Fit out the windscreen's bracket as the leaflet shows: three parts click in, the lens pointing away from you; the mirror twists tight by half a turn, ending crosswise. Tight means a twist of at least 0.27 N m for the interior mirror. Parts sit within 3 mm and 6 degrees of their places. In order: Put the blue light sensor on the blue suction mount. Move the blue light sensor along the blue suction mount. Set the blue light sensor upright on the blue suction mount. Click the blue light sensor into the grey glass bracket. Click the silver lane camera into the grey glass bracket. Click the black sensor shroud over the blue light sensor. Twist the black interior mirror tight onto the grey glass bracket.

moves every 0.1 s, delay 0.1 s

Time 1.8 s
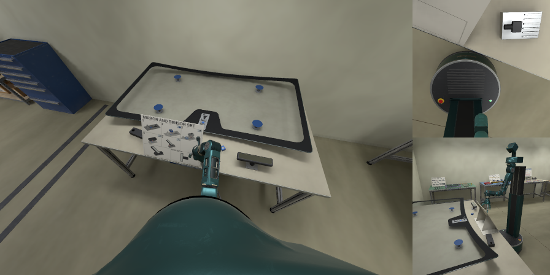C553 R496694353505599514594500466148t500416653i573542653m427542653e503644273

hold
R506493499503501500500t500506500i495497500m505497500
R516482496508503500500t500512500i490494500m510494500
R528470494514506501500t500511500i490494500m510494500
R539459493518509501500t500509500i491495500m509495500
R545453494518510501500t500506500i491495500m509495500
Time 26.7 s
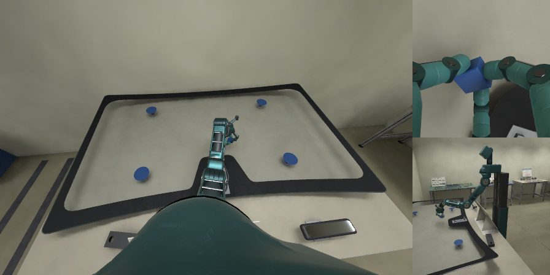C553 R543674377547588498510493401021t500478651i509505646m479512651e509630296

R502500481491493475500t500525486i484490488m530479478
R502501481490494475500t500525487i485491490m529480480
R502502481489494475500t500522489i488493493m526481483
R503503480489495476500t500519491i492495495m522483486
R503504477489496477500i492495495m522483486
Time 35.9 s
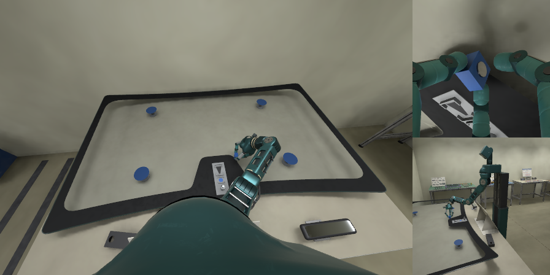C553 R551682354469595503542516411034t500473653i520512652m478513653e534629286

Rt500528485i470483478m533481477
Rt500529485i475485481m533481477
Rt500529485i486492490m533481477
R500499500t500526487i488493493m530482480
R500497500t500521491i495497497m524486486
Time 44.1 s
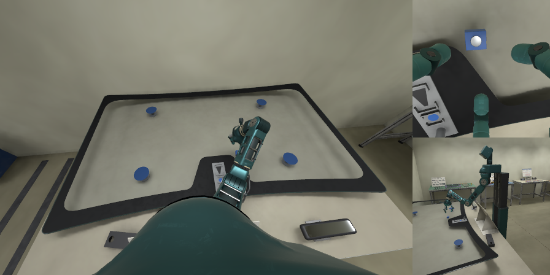C553 R551663357514599508581494442071t500456652i538522652m462522652e526630290

hold
hold
hold
R501508502497501502500t500506500i496498500m504498500
R502516504495501504500t500510500
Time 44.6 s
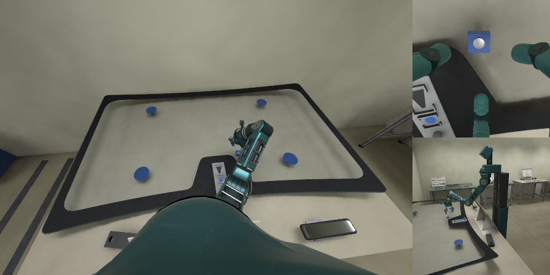C553 R551666357510599510583497444071t500456652i538522652m462522652e528631289

R503521505495501504500t500505500i496498500m504498500
R502523505496500503500t500505500i496498500m504498500
R501522503498500502500i496498500m504498500
R500518501i496498500m504498500
R500515499t500507498i491495498m509495498
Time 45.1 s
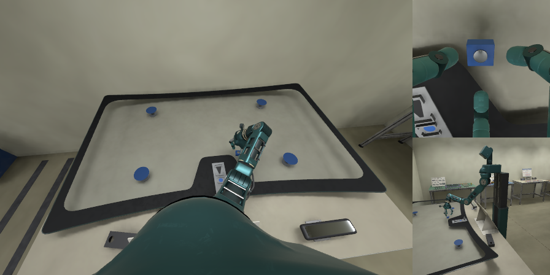C553 R552676359504600502582498443057t500465653i533519652m467519652e530627292

R500513499t500501500i499499500m501499500
R500511500t500499500
R500507500i502501501m498501501
R500503500
R500501500
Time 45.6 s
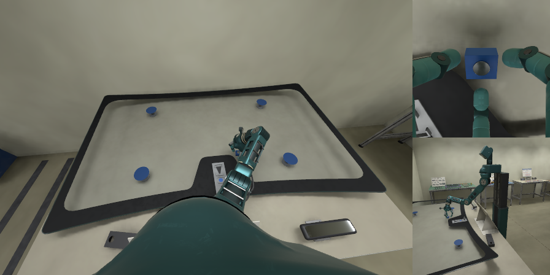C553 R552683359504600502582498443051t500466652i530517652m470517652e530628291

hold
hold
Rt500505500i495497500m505497500
Rt500511500i490494500m510495500
Rt500511500
Rt500507498i490494497m510494497
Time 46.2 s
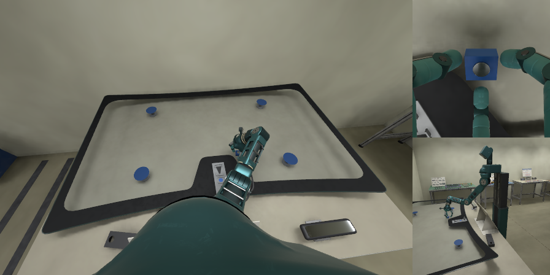C553 R552683359504600502582498443042t500470652i526515653m474515653e529628291

Rt500516493i478487488m520488489
Rt500526486i467481477m529483479
R500499500t500527485i466481476
R500496500t500525487i469482480m519489487
R500488501501499500500t500518491i476486486m511493494
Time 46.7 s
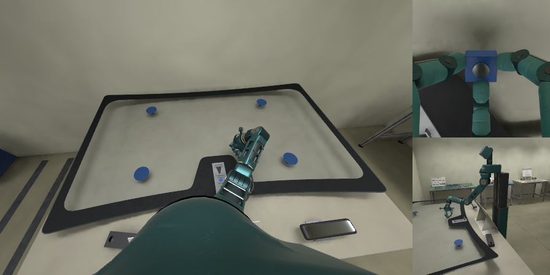C553 R552683359504600502582498443027t500474652i522513652m487507647e529628291

R500478502502498499500
R499474508507493497500
R498476516513485494500i476485486
R498482523517479490500
R498486527518476487500i477485486
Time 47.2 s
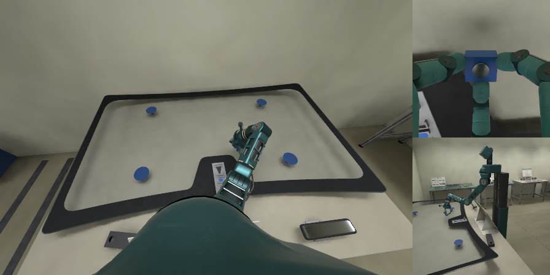C553 R552673363508599513588499453028t500474651i522513652m487508648e529628291

R497489531516473486500i477485486
R497490535514470484500t500522490i473483483m515491491
R497491538510468482500t500524488i470481480m518489488
R496491537506469482500t500527485i468479476m521487485
R496491532503473484500i468479477
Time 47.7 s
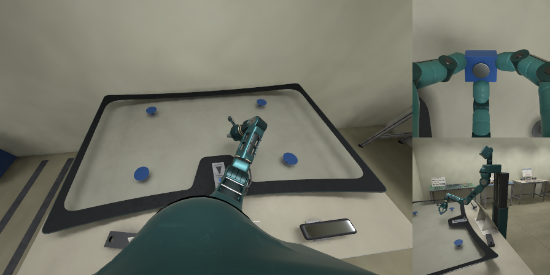C553 R551667381518587546598480499027t500474651i522513652m487508648e528624297

R497492525501479487500t500527486i468479477m520488486
R498495515500487492500i468479477
R499497506500494496500t500524488i470480480m517489489
Rt500522490i474482483m514491492
Rt500518492i477483486m510493495
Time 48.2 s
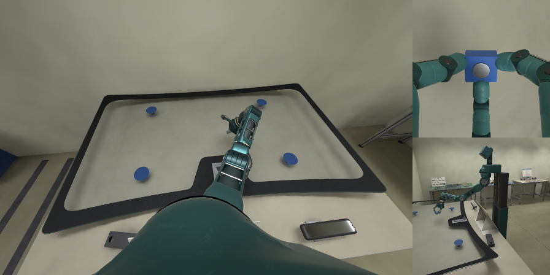C553 R550663392518583553587462530027t500475651i522513652m487507648e528614306

R500500500i477483486
R500498500i477483486m511493494
R500493500t500519491i478483485m511493493e500492500
R500485500i478483485m511493493e500484500
R500478500i478483485m511493493e500478501
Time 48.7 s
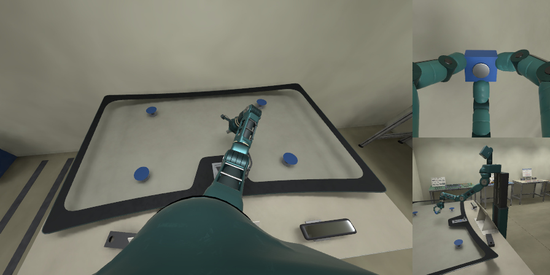C553 R550663392518583553587461530028t500474651i522513652m487508648e528614306

R500473500i478483486m511493494e500477501
R500473500i478482486m511493494e500477501
R500476500i478482486m511493494e500478500
R499479499i478482486m511493494e500479500
R500479500i478482486m511493494e500478500
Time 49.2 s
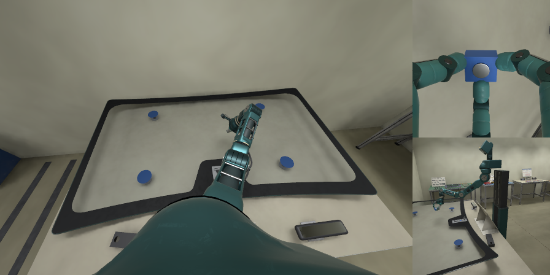C553 R550661392518582554587461530028t500474651i522513651m487508648e528614306

R500478500i478482486m511493494e500478500
R500478500i478482486m510493494e500478500
R500480499i478482486m510493494e500478500
R500485499i478482486m510493494e500479499
R500492500i478481486m510493495
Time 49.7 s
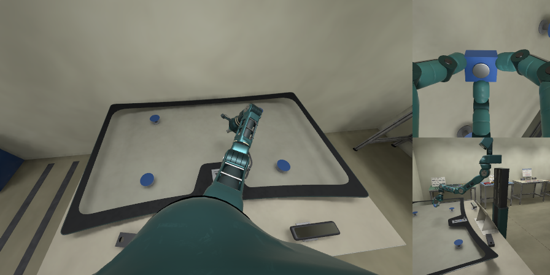C553 R550662392518582553587461530028t500474651i522513651m487508648e528614306

Ri478481486m510493495
Ri478481486m510493495
Ri478481486m510493495
Ri478481485m510493494
Ri478481485m510493494
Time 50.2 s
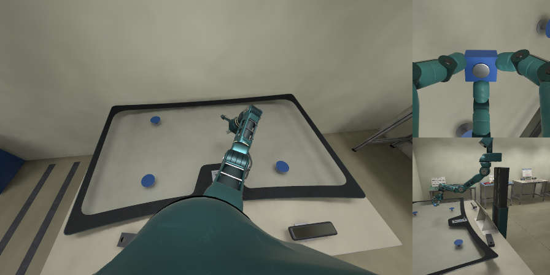C553 R550663392518583553587461530028t500474651i522513651m486508649e528614306

Ri478481485m510493494 B499500507
Rt501520491i478481486m510493495 B495500523
R498500500i478481486m509493495 B492500540
Ri478481486m509493495 B490500547
Ri478481485m509493494 B491500542
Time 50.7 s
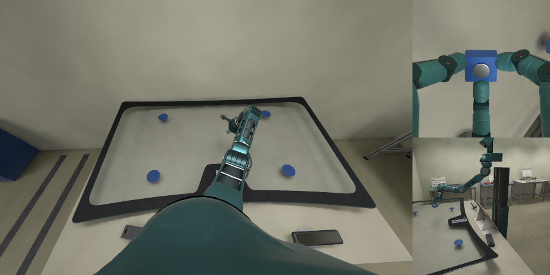C553 R549663392518583553587462530028t500474651i522513651m486508649e529614306

Ri478481485m509493494 B494500528
Rt501520490i478481485m509493494 B496500510
R504501501t501520490i478480485m509493495 B487500501
Rt501520490i478480485m509493495 B471500500
Rt501520490i478480485m509493495 B457500497
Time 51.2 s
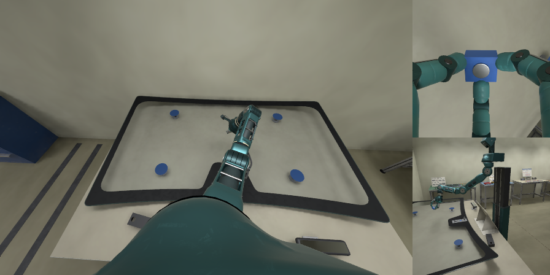C553 R550664391518583553587462530028t500474651i522513651m486508648e528614305

Ri478480485m509493495 B453501495
Ri478480485m508493495 B458501495
Rt501520490i478480485m508494495 B471501496
Ri478480485m508494496
Ri478480485m508494496
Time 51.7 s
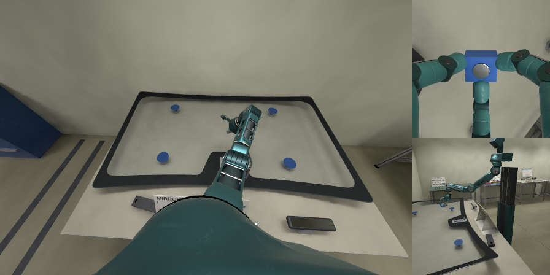C552 R550662394518582554587461529028t500474651i522513651m486508648e527615311

Ri478480485m508494496
Ri478480485m508494496
Ri478480485m508494496
Ri478480485m508494496
Ri478480485m508494496
